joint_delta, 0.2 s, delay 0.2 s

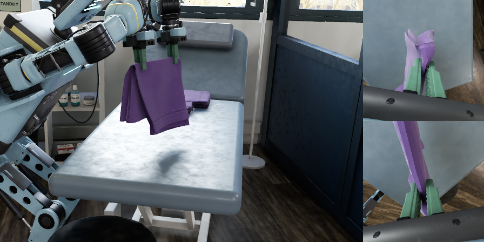R joints 150 16 -79 97 107 -108 23, 458 -39 1022, 15 -8 -98, 87 -46 17, 11. L joints 151 29 -86 90 107 -98 -55, 546 122 1021, 15 -7 -99, 87 -46 16, 9. Torso joints 266. Base. Camera 828 -1588 1358, -13 94 -32, 99 15 4

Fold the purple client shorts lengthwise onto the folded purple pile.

R517514469474476532335496 L517515490532488507624497 B500500500
